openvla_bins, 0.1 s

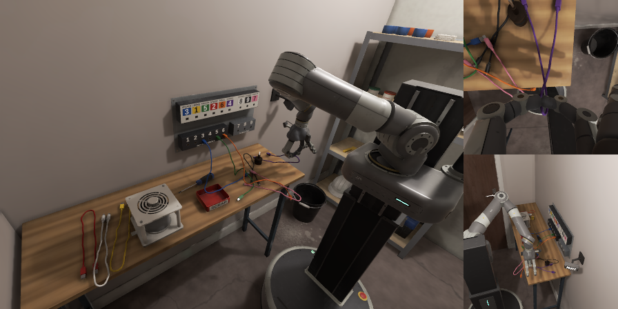R 310 8 1132, -7 83 56, 86 -23 46, 0, tips 0 -10 158, 30 126 155, 0 7 160, -30 124 157. Base. Camera 1562, 7 -83 -55

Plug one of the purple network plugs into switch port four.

130 139 129 128 128 128 0 128 128 128 128 128 128 128 128 128 128 128 128 128 128 128
